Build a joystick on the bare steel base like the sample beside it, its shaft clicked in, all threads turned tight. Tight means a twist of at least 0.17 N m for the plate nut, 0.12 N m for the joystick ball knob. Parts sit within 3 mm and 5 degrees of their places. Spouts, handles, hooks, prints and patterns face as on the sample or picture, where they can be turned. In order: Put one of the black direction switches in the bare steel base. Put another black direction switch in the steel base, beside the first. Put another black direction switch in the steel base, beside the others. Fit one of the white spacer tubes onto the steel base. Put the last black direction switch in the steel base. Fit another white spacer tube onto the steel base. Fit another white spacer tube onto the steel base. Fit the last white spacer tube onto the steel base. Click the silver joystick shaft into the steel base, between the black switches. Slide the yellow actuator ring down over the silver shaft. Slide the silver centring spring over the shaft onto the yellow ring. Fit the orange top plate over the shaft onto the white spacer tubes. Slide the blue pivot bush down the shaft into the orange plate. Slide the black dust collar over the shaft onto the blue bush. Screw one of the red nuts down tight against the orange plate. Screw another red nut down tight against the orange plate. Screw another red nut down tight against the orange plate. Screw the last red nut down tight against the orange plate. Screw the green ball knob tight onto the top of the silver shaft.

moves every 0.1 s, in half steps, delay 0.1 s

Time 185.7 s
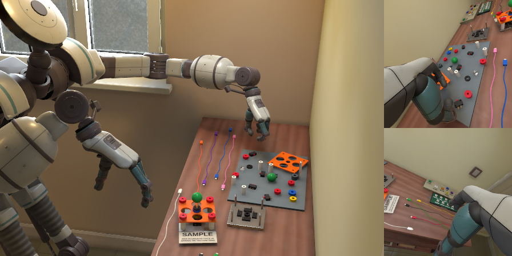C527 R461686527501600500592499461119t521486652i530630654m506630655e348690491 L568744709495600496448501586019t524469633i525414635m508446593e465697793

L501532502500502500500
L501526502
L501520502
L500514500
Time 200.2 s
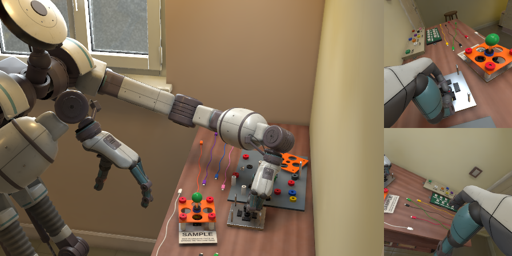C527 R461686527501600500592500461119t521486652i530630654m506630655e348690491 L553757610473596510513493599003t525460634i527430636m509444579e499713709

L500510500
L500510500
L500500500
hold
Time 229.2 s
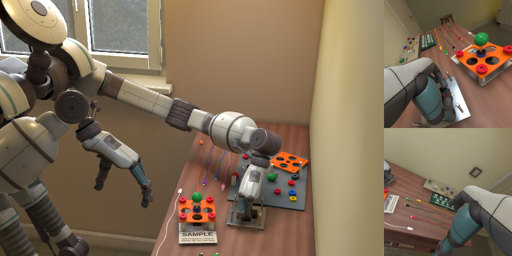C527 R461686527501600500592500461119t521486652i530630654m506630655e348690491 L545759606482598505518498598015t524467633i526417635m509446590e495720714

L503458508500498500500m500500501
L509454520499494498500
L517458536501490496500
L529468560501486496500
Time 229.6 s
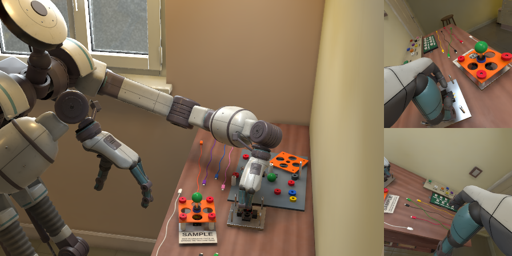C527 R461686527501600500592500461119t521486652i530630654m506630655e348690491 L546751608482598505516498599015t524467633i526417635m509446592e496717716

L537476576500482494500t500499500i500501500
L544486590502478493500
L546488596502474493500t500496499i500503499m500500497e487486583
L548490602502474493500t500501500i500500501m500500501e485484584
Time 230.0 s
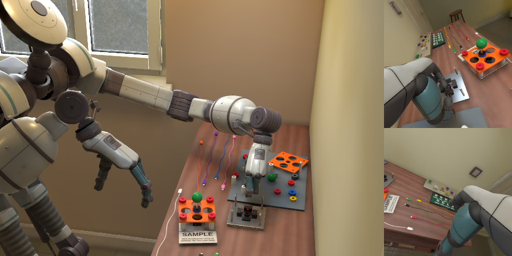C527 R461686527501600500592500461119t521486652i530630654m506630655e348690491 L553746621486599504504497600014t524466633i526417635m509446592e495716729

L548494602501474491500t500499500i500502500m499500500e480488581
L548496602501474491500t500501501i500500501m500500502e478492576
L550496599499474492500t500499500i500501500e477490574
L550500601499474492500e476490570
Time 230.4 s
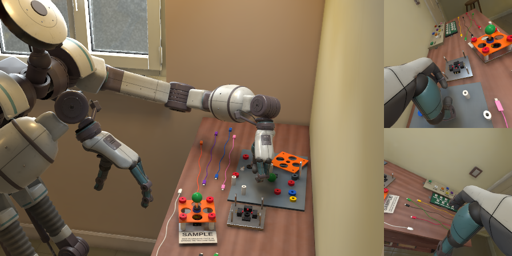C527 R461686527501600500592500461119t521486652i530630654m506630655e348690491 L563744642491600502486496599012t524465633i526419635m508446592e492713745

L550500601499474492500e474490566
L547500598499474492500e474488560
L542506591500476494500e474490554
L539508580500480494500
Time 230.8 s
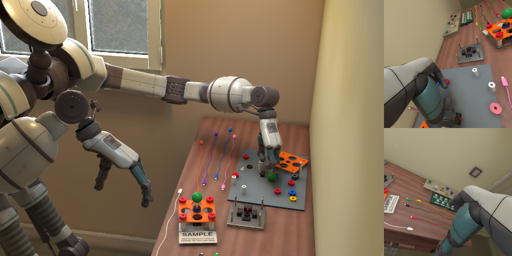C527 R461686527501600500592500461119t521486652i530630654m506630655e348690491 L573744662496600501468498595012t524465633i526419635m509446593e487711758

L534512567500482494500
L524522549501486496500
L516526533499492496500
L508526516499496498500
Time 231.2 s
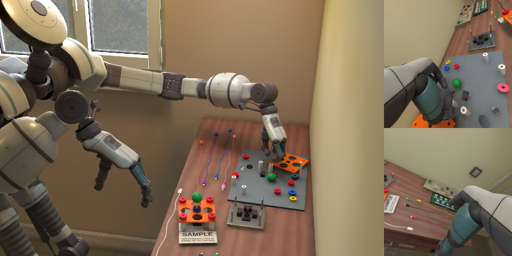C527 R461686527501600500592500461119t521486652i530630654m506630655e348690491 L580747675500600500456500590012t524465633i526419635m509446593e483710765

L505522507
L502512499
hold
hold
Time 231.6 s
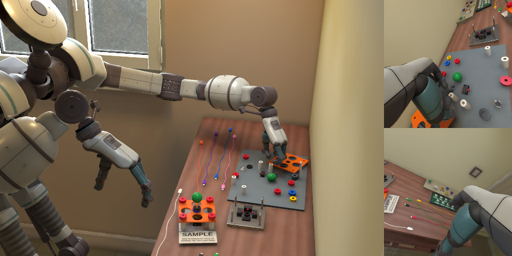C527 R461686527501600500592500461119t521486652i530630654m506630655e348690491 L582751678500600499454501589012t524465633i526419635m509446593e482711766

hold
L499506498
L499512498
L499520498
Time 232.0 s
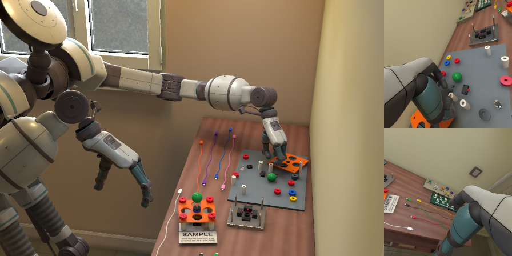C527 R461686527501600500592500461119t521486652i530630654m506630655e348690491 L581752677500600500454501589012t524465633i526419635m509446593e482712766

L500524500
L500524500
L501520502
L501514502
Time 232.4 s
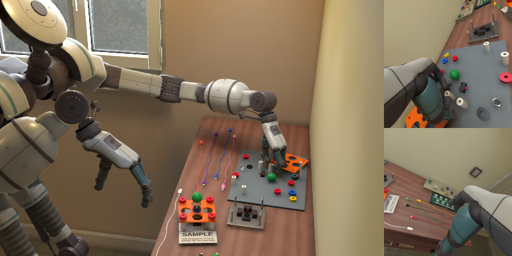C527 R461686527501600500592500461119t521486652i530630654m506630655e348690491 L581756677500600500454501589012t524465633i526419635m509446593e481713766

L500510500
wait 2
Lt500499500i500502500
Lt500496500i501505500
hold
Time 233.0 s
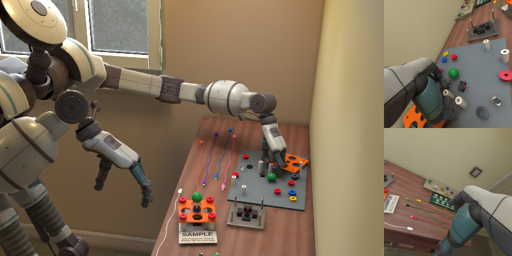C527 R461686527501600500592500461119t521486652i530630654m506630655e348690491 L581758677500600500454501589012t524465633i526419635m509446593e481714766

Lt500496500i501505500
Li501505500
Li500505500
Lt500498500i500505500
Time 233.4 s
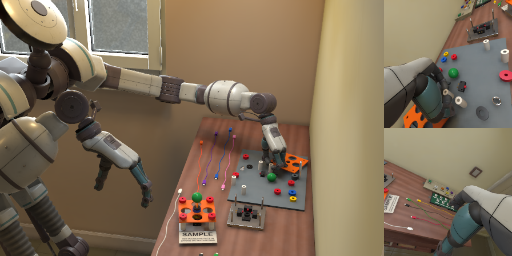C527 R461686527501600500592500461119t521486652i530630654m506630655e348690491 L581758677500600500454501589005t524461633i527425636m509446593e481714766

Lt500500499i500501499
Lt500498498i500502498m500500497
Lt500497498m500501496
Lt501495499i501504499
